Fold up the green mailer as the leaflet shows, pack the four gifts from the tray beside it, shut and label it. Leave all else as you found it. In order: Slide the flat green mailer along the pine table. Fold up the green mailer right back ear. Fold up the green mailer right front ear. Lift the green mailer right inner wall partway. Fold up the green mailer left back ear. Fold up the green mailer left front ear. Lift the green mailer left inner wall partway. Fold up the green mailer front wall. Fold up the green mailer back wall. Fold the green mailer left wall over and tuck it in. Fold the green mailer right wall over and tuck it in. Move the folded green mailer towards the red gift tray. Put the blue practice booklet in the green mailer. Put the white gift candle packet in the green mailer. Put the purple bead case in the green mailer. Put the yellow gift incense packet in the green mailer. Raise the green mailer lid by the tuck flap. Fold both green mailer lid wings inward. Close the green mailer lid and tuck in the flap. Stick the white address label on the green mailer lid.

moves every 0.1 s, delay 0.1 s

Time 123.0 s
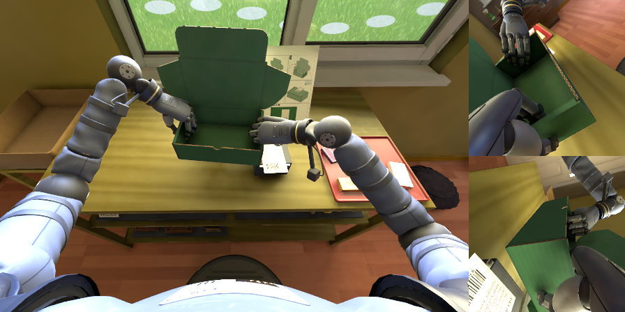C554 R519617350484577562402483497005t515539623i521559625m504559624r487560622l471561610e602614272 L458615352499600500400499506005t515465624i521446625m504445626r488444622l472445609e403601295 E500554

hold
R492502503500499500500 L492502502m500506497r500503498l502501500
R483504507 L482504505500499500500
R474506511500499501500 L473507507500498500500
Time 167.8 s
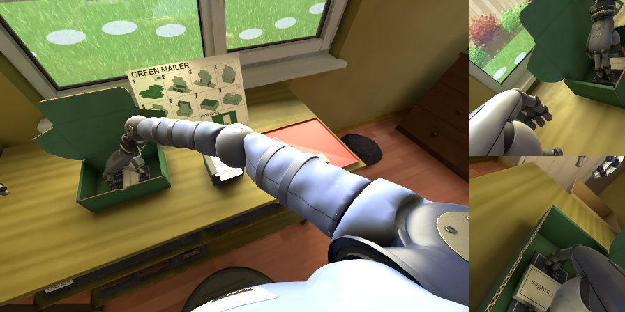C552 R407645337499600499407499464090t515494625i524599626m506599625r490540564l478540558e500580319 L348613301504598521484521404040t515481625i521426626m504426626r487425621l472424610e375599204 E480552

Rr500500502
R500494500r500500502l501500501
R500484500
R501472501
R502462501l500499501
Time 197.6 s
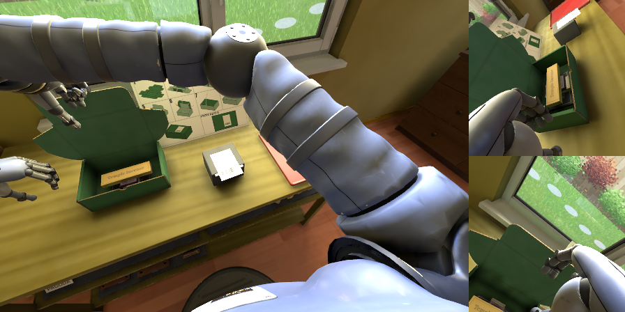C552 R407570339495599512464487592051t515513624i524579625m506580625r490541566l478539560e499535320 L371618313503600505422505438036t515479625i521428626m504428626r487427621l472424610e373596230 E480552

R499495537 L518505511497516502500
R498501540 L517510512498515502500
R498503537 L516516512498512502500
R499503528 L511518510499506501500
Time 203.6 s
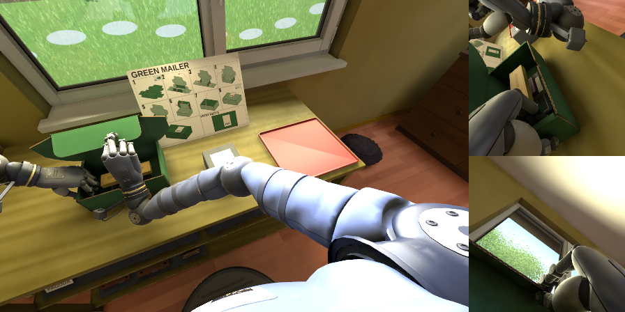C552 R414599342464482591507402483000t516537624i523550625m509550625r490543556l478542551e502598311 L381641320499600500408500461005t515465624i521446625m504445625r488445622l472445609e379603240 E480552

Ri498490496m496488493
hold
Rt502521491i498492497
Rt502518493i498494498m497490494 Lt502482494i500507497m500503499l501501500
Rt501508498i499498499m498496498 L500501500t501492498i500503499m500501500r500502499
R499501502t500499500i500501500m500501500 L500499500t500501500i500499500m500499500r500499500l500499500
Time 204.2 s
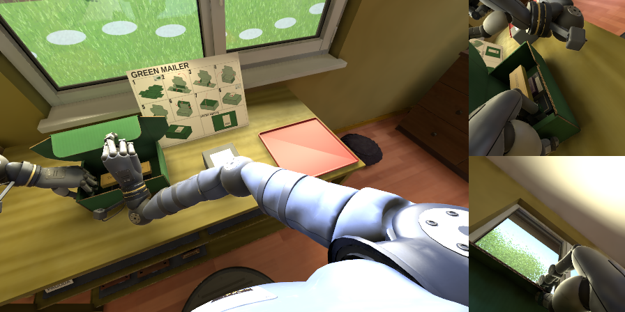C552 R414598342463481591508402483000t516536624i524549625m508550624r490543556l478542551e502598311 L381641320499600500408499461005t515466624i521446625m504445625r488445622l472445610e379603240 E480552

R499495503495501497500t500498500i500502501m500502500 Lt500502500i499498500m500498500r500498500l500498500
R498487504489501495500t500497500i500503501m501503500e513499512 Lt500503500i500497500m500497500r500497500l500497500
R497481506486501494500t500497500i501507502m501504500e516501512 Lt500503500i500496500m500496500r500496500l500496500
R497478508486501494500t500491500i499515500m501514500r500500503l500499503e514501509 L500499500t500509500i500488500m500489500r500488500l500489500
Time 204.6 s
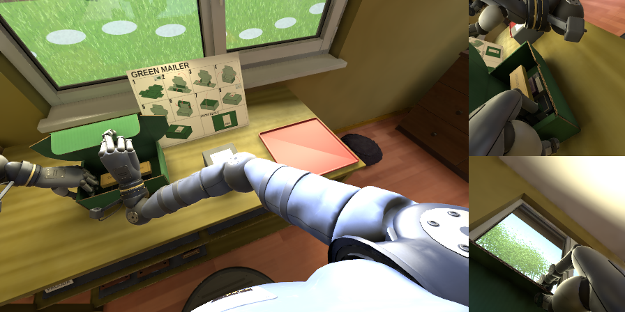C552 R414594343463493593503400494004t516533625i524552626m509553625r490543556l478542551e506597315 L381641320500600500408500461011t515469625i521443625m504443625r487443622l472443610e379603240 E480552

R496478510485500493500t500485500i501523498m500522499r500499504e512501507 L500492499t500510500i500485500m500486500l500485500
R496479511485500493500t500489499i499520497m497523498r500497505l501498506 L501484497r500490500
R499481504489500496500t499495500i500510499m497510501r500498505 L502473494r500493500l500492499
R503485495494500498500i499501500m498500501r500500504l500500503 L502465492t500501500
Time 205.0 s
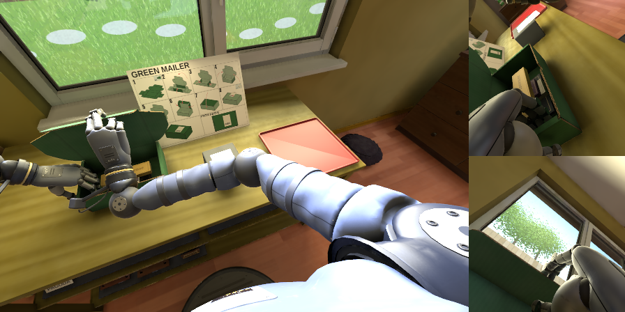C552 R412586347464517592494401516039t516520624i524574625m508576624r490541561l478540556e510596318 L381636319500600500408500461034t515478625i521429625m504429625r487430622l472428610e378601238 E480552

R508490486497500499500r500501503l500500502 L497466487l500498500
R512494479t500501500i500498500r500500502l500500502e507509498 L490470482
R517498475r500500502 L483476477
R522502473 L477481473
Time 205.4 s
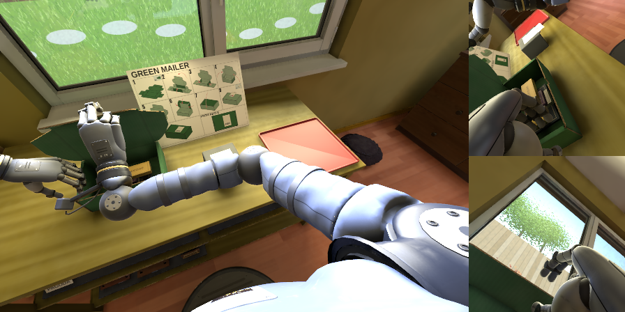C552 R416583339464521591492402520037t515521625i523573625m507573625r490541565l478540559e513599317 L379622312500600500408500460036t515479625i521428625m504428626r487427622l472425609e373596233 E480552

R520504477r500499501 L475485472e487482475
R515504483r500499501 L477486474e486478475
R508503490 L481489479
L487493486
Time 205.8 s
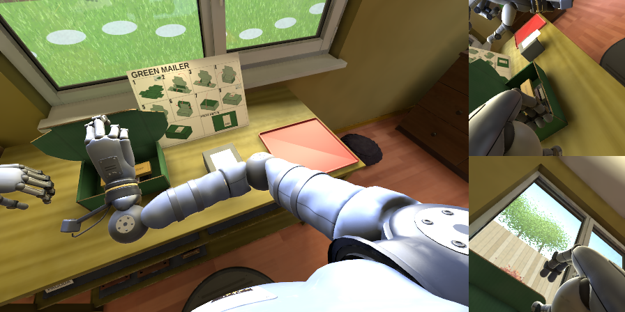C552 R424584330464521591492402520036t515521625i524572625m507573625r490540566l478540559e516603317 L368615300499600500408500460036t515479625i521428625m504428626r487427622l472425609e368589223 E480552

L494496493
L498499498
hold
hold
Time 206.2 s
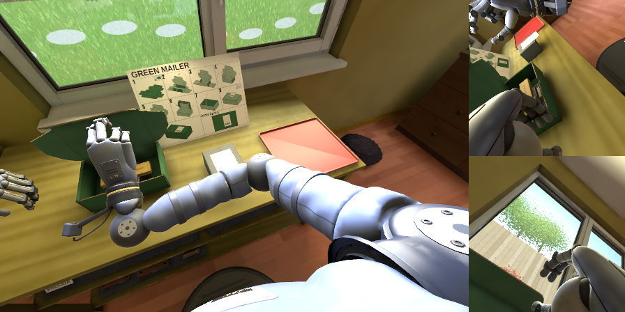C552 R424584330464521591493402520036t515521625i524572625m507573625r490540566l478540559e516603317 L366613298500600500408500461036t515479625i521428625m504428626r487427622l472425609e368588222 E480552

R507501501496498501500 L498497506500493496500
R515503503491497502500 L495494512501486492500
R518504504489497502500 L494492514501484491500
R519504504489496502500e519504505 L494492514501484492500
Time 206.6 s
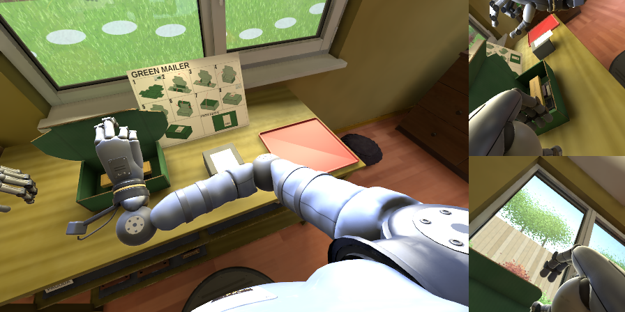C552 R429585331460530587494405530036t515521625i524572625m507573625r490540566l478540559e522605318 L364611302509600501416508446036t515479625i521428625m504428626r487427622l472425609e368588223 E480552

R519503504488496503500e521503506 L494492514501485492500
R520504505488496503500 L494493514501485492500
R520505505488496503500 L494493514501484491500
R519505505487497502500 L494493513501484491500
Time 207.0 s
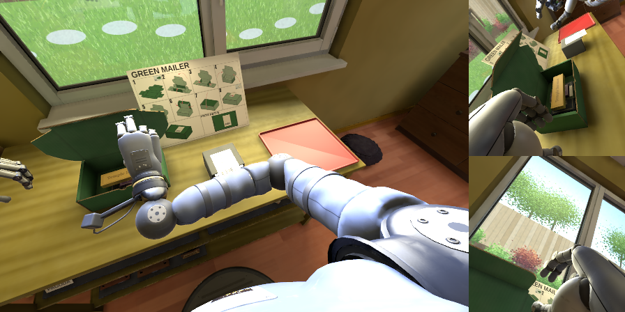C552 R437588332453543577495412547036t515521625i524572625m507573625r490540566l478540559e532607320 L362608308522597506433519428036t515479625i521428625m504428626r487427622l472425609e369589225 E480552

R518504506487497502500 L493493513501484492500
R518504507488496503500e524502504 L494493513501485492500
R517503510488496503500e524499505 L494493513501485492500
R516503512488496503500e524499503 L495493514501484492500
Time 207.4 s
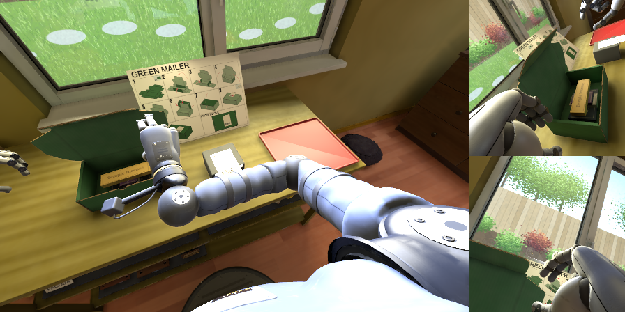C552 R445590335447555564495422563036t515521625i524572625m507573625r490540566l478540559e542608321 L359604314532594514455528415036t515479625i521428625m504428626r487427622l472425609e369591225 E480552

R514504513488496503500 L494493513501484491500
R512503515488496502500 L494493513501484491500
R509502519488496502500 L494493513501484492500
R507502523488496503500 L495493513501485492500
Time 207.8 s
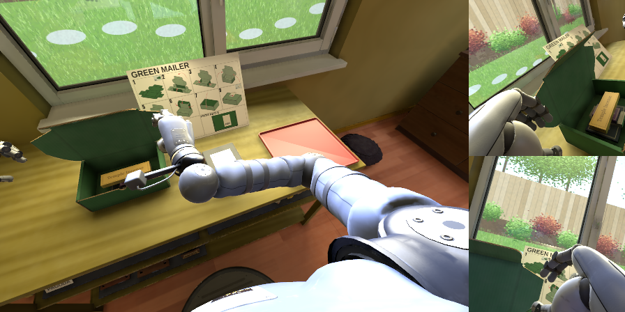C552 R450592342441564549494435576036t515521625i524572625m507573625r490540566l478540559e552607322 L357601321540589524482533407036t515479625i521428625m504428626r487427622l472425609e370592225 E480552

R504501527488496503500e518490507 L495493513501485491500
R501500532488496503500e514487508 L495493513501484491500
R498499535488496502500e510487508 L495493513501484492500
R497499536488497502500e506486508 L495493513501484492500
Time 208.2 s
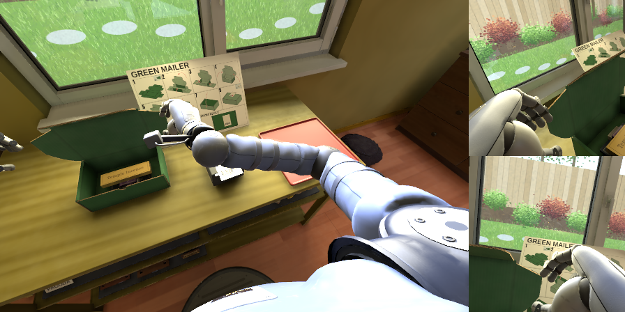C552 R450592355436569533491450586036t515521625i524572625m507573625r490540566l478540559e558602325 L355598327544583535509535407036t515479625i521428625m504428626r487427622l472425609e371594224 E480552

R496499536489497503500e504487508 L495493513501484491500
R496499535490497503500e502487508 L495493513501485491500
R496500531491497502500 L496494513501485492500
R496499527492497502500 L496493513501484492500
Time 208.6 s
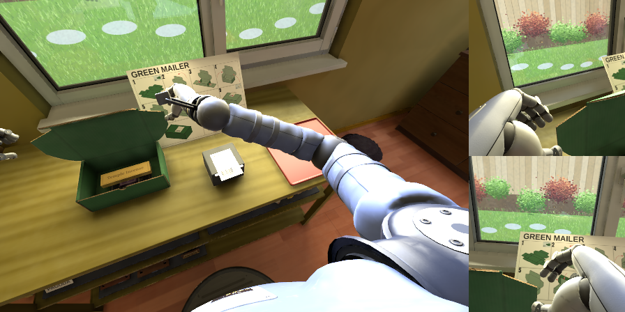C552 R448592369432571518488464593036t515521625i524572625m507573625r490540566l478540559e559596329 L352595333545576547536533412036t515479625i521428625m504428626r487427622l472425609e371595223 E480552

R498499521494498501500 L496494512501485492500
R499500514496499501500 L496494510501487493500
R499500507498499501500 L498496506500492495500
hold
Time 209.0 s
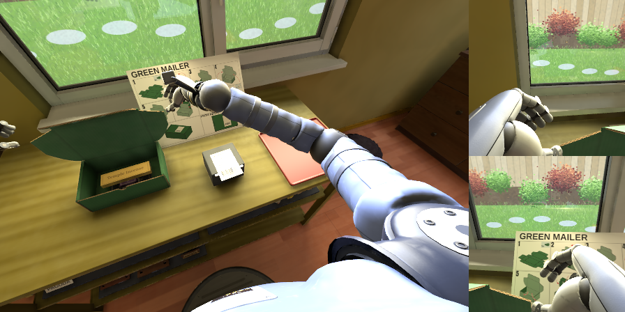C552 R447592376430571511486471595036t515521625i524572625m507573625r490540566l478540559e558594330 L351592338543571556554529421036t515479625i521428625m504428626r487427622l472425609e371595223 E480552

L500500500500500500500
hold
R500500500
hold
R497503498500501500500 L503504501
R493510495 L508510503501500500500
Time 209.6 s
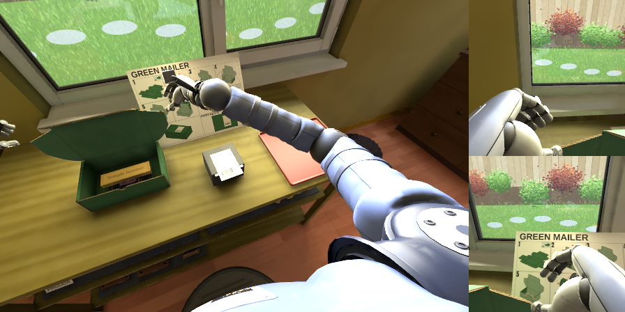C552 R447592376430571512486471595036t515521625i524572625m507573625r490540566l478540559e558594330 L351592338543571556554529421036t515479625i521428625m504428626r487427622l472425609e371595223 E480552

R489516493501502501500 L512516504502500501500
R487518493 L513518505
R487518492501502501500 L513517505501500500500
R489516494e490509495 L512515504502500500500
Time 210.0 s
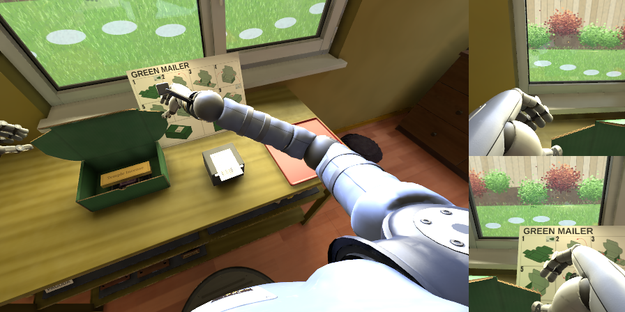C552 R442599373430570514489470595036t515521625i524572625m507573625r490540566l478540559e553600327 L356599340542570557554531422036t515479625i521428625m504428626r487427622l472425609e374600222 E480552

R492510496500502500500e493505497 L508510502
R496503498500501500500e496502499 L503504501
hold
R501500500
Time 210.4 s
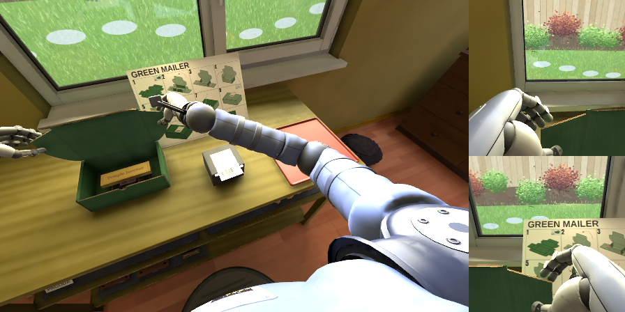C552 R439602372430570516491469595036t515521625i524572625m507573625r490540566l478540559e551601326 L359603341542569558554532422036t515479625i521428625m504428626r487427622l472425609e375602222 E480552

hold
hold
Rt500505500i500497501m500497501 Lt500495500i500504500m500505500r500505500l500504500
Ri500496500m500496500 Lt500494500i500505500r500506500
Rt500505500i500495500m500495500 Lm500506500r500506500l500505500
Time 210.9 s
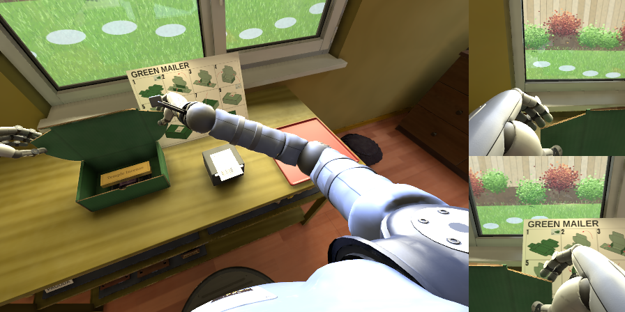C552 R439602372430570516491469595033t515523625i524571626m507572625r490540566l478540559e551601326 L359603341542569558554532422032t515477625i521430625m504430626r487429622l472427609e375602222 E480552

Rt500505500i500494500m500495500 Lt500495500i500505500m500506500r500506500l500505500
Rt500505500i500495500m500495500 Lt500495500i500505500m500506500r500506500l500505500
Rt500505500i500495500m500495500 Lt500495500i500505500m500506500r500506500l500506500
Rt500505500i500494500m500495500 Lt500496500i500505500m500506500r500506500l501506500
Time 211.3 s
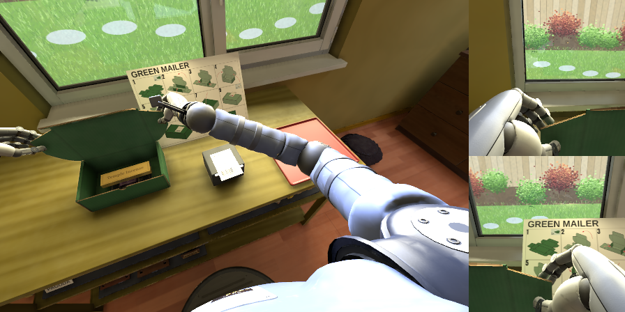C552 R439602372430570516491469595020t515530625i524564626m507565625r490540566l478540559e551601326 L359603341542569558554532422018t515470625i521436625m504438626r487437622l472433609e375602222 E480552

Rt500505500i500495500m500495500 Lt500495500i500505500m500506500r500506500l501506500
Rt500505500i500494500m500495500 Lt500495500i500505500m500506500r500506500l500506500
Rt500505500i500494500m500495500 Lt500495500i500505500m500506500r500506499l500506500
Rt500505500i500494500m500495500 Lt500495500i500505500m500506500r500506499l500506500
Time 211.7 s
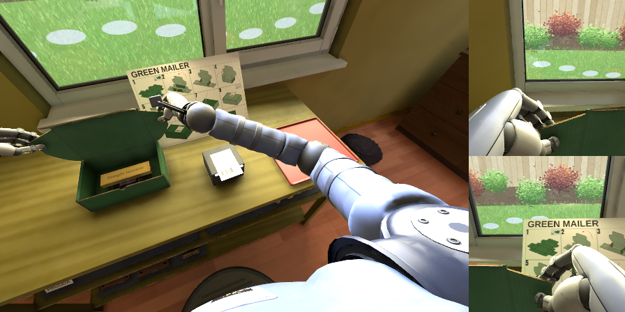C552 R439602372430570516491469595008t515535625i524558626m507559625r490540566l478540559e551601326 L359603341542569558554532422006t515465625i521442625m504445626r487444622l472441610e375602222 E480552

Rt500505500i500499500m500495500 Lt500495500i500505500l500505500
Rt500505500i500501499m500494500 Lt500500499i500506500m500501499r500502500
Rt500502499i499496499m500499499 Lt500494498i500502499m501503498r500504500l500505500
Rt500507497i499493498m499497498r500500499 Lt501488495i500504497m501505497
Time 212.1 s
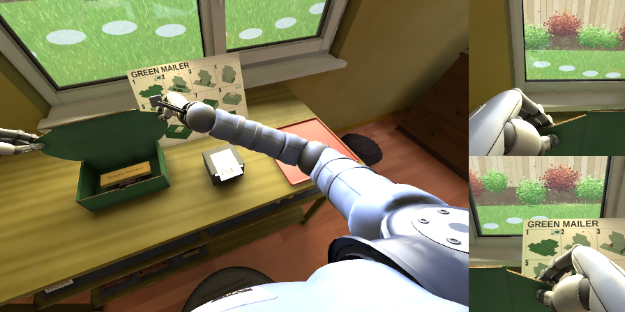C552 R439602372430570516491469595001t515539625i524556626m507555626r490540566l478540559e551601326 L359602341542569558554532422002t515463625i521447626m504447626r487449621l472447610e375602222 E480552

Rt501513495i498491498m499494496r500500497l501500497 Lt501483494i499506496
Rt501516494i498492497m499493496
Ri498492497r500500497 Li499506498m500506498r500501500l500501500
Rt501514495r500500497l501500498 Li500507497m500507497
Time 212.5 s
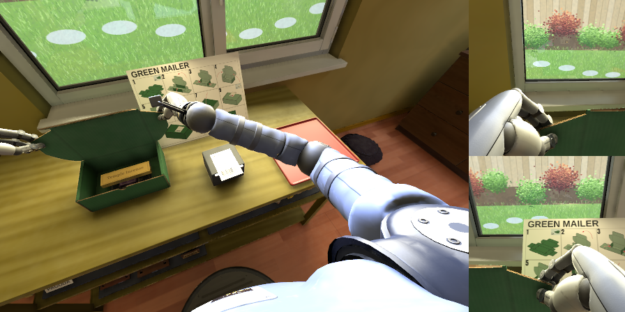C552 R439602372430570516491469595000t515541624i524554626m506555625r490540564l479540557e551601326 L359603341542570558554532422000t515461624i521447625m504447626r487452621l472450610e375602222 E480552

Rr500500497l500500498 Lt501486496
Rm500494497r500500497l500500498
Rr500500497l500500498
hold
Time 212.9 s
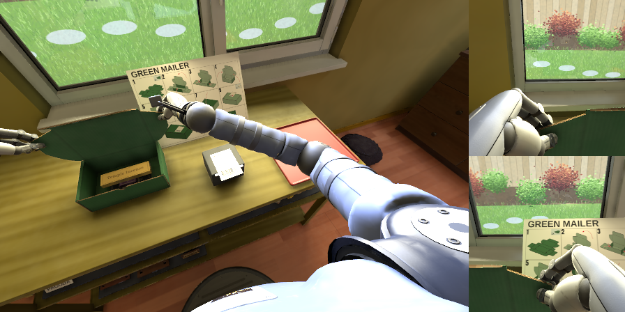C552 R439602372430570516491469595000t515541624i524554626m506554625r490540561l479540555e551601326 L359603341542570558554532422000t515461624i521447625m504448626r487453621l472451610e375602222 E480552

Rr500501498l500501498
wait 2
R500500499500501501500r499501499l500501499 L500499499500498500500
R501501495497506502500 L503500495498493497500e498497490
R502501490494512502500 L505501491497488494500
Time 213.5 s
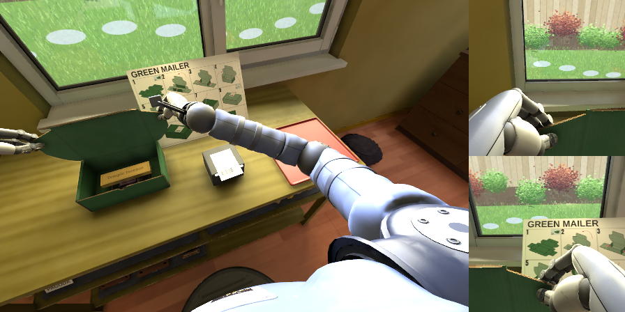C552 R439603371430569516493470595000t515541624i524554626m507555625r490541557l478541552e550603325 L359603341541570559556531423000t515461625i521447625m504447626r487453621l472451610e375601220 E480552

R502501487493514503500i498491497r500501499 L507501490497486492500t502486495r501502499
R501501487493514504500 L508501490498486492500
R499501487493514505500 L509501491498486492500i499505498m501508496r501504498
R498502486494514506500 L510501492498485491500
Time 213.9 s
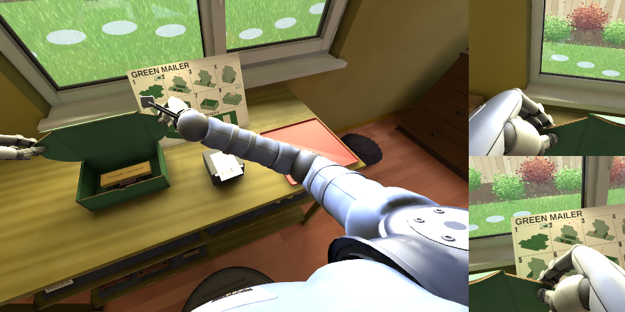C552 R440603367430568524514480597000t514541624i523553626m507556625r490542557l478541551e543608321 L361603337536568564574521436000t515461625i521448625m504447626r487451622l472451610e377604215 E480552

R496502486494514506500t503513495i499493497m499492497r500501499e480509489 L511502493499485490500
R495502486494514507500e479508489 L512502493500486490500
R494502487495514507500 L513502494501486490500
R493502487495513508500 L513502495502486490500
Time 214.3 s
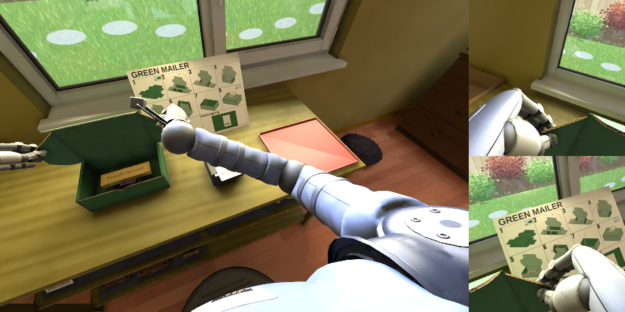C552 R440604362430563534537491593000t515541624i524554626m506554625r490542556l478541551e535612316 L365604333529564571588510454000t515461625i521448625m504448626r487452621l472451610e383612216 E480552

R493503487496513508500 L513503496503486490500t502485494m500506497r501502499
R492503488496514508500i498492497m500495498 L514503496503486490500
R491503488497514509500e478504487 L514503497504487491500t502484494i500504499m500504499
R490502489498513510500e481499492 L513502499505487491500
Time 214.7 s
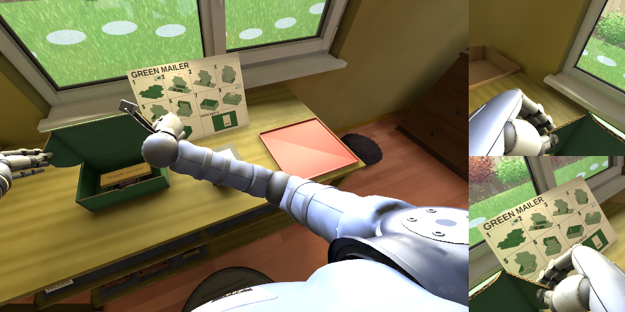C552 R437604357431557545556502583000t515540624i524553626m507554624r490543556l478541551e525615310 L370604331521558579597499475000t516462625i521448624m504449625r488453621l472451610e392620219 E480552

R490502490499513510500e482496496 L514502500505486491500r500500501
R489502491499513509500e482493498 L515502501506486491500
R489502491500513509500e482492499 L515502502507487492500
R489503491501512510500e483492498 L515503502508487492500
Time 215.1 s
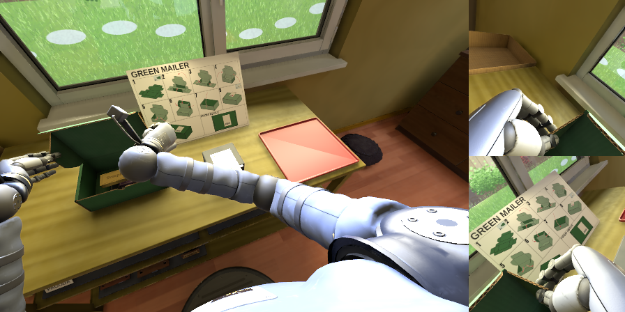C552 R433605353434549558571513570000t515540624i524553626m507553624r490543556l478541551e518613308 L375605331510549586599488495000t516463625i521448625m504449626r488453621l472451610e404628224 E480552

R491505490502510510500m499497499e487494498 L515506499508489493500t501483494r500502499
R494507488503508509500e492495499 L514508495509492495500
R498509486503504506500e500498502 L512511492508497497500
R501512486504500504500e507499506 L510513490507501498500
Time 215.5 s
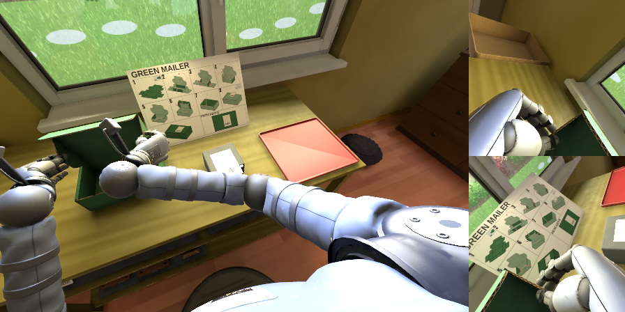C552 R431607349438538569578520559000t515539624i524553626m506555624r490543556l478541551e515611308 L379607329498539592598481510001t516463625i521447625m504447626r487451622l472451610e416633222 E480552

R504518485505498505500e512500508 L510519487507503499500
R505522484506498505500e513505503 L510523485508503499500m500508496r501505498
R504521486505498504500e511512494 L508522488507502499500
R501518490504498503500e509516487 L507519493505502499500
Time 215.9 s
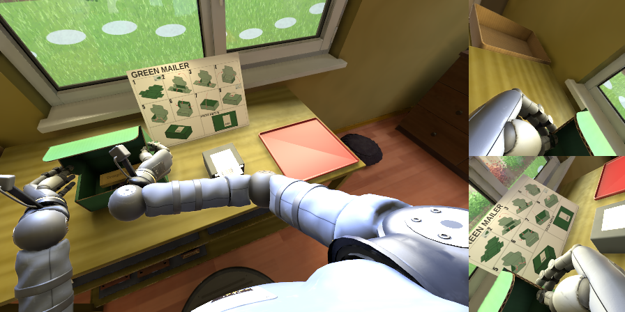C552 R433614343436528572577520561000t514540624i525553625m506555625r490543556l478541551e519613309 L382614323499528596598481507001t514462625i521447625m503446627r487452622l472451610e424635209 E480552

R500517492503498502500e508518482 L506518495504503500500r500501500
R501516493502498502500t504515495i497492497m500494498e508518481 L505517496503503500500
R500510496501498501500e505512488 L504512498502502499500
hold
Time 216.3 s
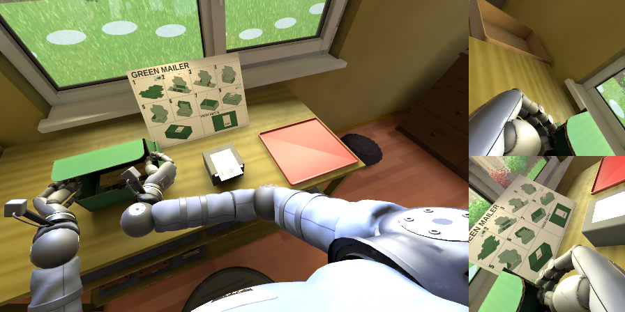C552 R435620340434521572575520563000t514540624i524553626m507556626r490543556l478541551e522620302 L383620320500522598598482504001t513462625i521446625m503445627r488455621l473451610e429636203 E480552

L503504502499502498500t506484494m502510495l497499500
R498502499
Ll495499500
Rt504512496i498493497m499495497
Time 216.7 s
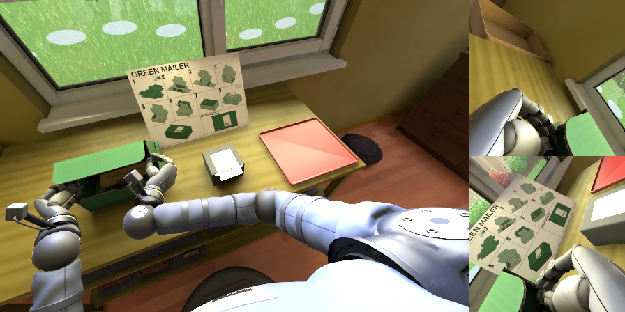C552 R435620340434521572575520563000t514540625i524554626m507556626r490543556l478541551e522620302 L383620320500522598598481504001t514462624i521446625m504445627r488455621l475452609e429635203 E480552

Rt501504499i499498499m500498499 L502503501498499502500m501511495l492498501e502500501
Rt500499500i500501500m500501500 L501503500497495505500e503501503
Rt500498500i500502500m500502500 L499503500496494506500e502501504
Rt500497500i500503500m500503500 L498503499496494506500t506485495l492498501e504501505
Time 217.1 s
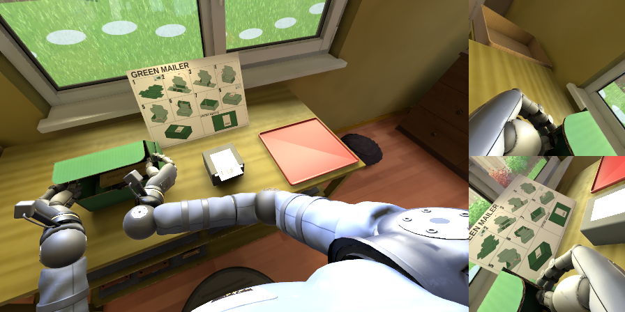C552 R434620340434521572575520563003t515538625i524556626m507557626r490543556l478541551e522620302 L382620320492524597599489512000t515461624i521446625m505446627r488455621l474451609e429636205 E480552

Rt500496500i500504500m500504500 L498503499496493506500e502501505
R500500499500500499500t500489499i500512499m500512499r500500503l500499502 L499503500496494505500l495500500e498500504
R503498492501504496500t500482500i500519499m500521499r500499504l501498506 L499503500498496503500
R507496484502507492500t500478500i499526498m499526497r500498507 L500503500499499501500e498500500
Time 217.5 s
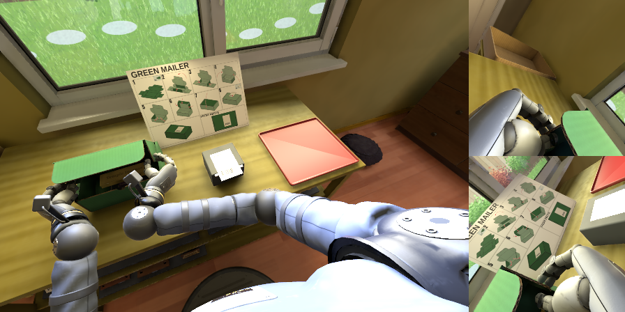C552 R435620338436523573577517562025t515528624i524567625m507570625r490542558l478540554e521620301 L381620319481527594598497521000t516460624i521446625m505446627r488455621l471450610e430636206 E480552

R510494481503509490500i499516500m499514500r500499504l500499502
R512493482503508489500i500506500m499504500r500500503l500500502 Lm500511494l497501500
R515492491501501488500i500499501m500497501r500500502l500500502
R518490501498494488500r500500502e518502510
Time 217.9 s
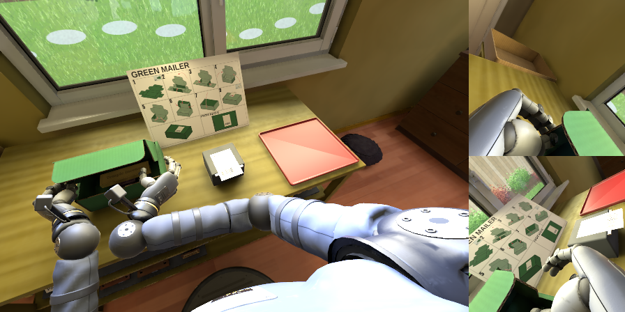C552 R441618332447530579583502556056t514512625i524582625m506583625r490541563l478539558e519620300 L381620319481527594598497521000t516460624i521447625m505447627r488455621l471450610e430636206 E480552

R519490508495490488500r500500502l500500502e525504510
R518490509495489488500r500500502e526505507 Ll499501500
R515489508495488488500e523504505
R511488507495488489500r500499501l501500500e518502504
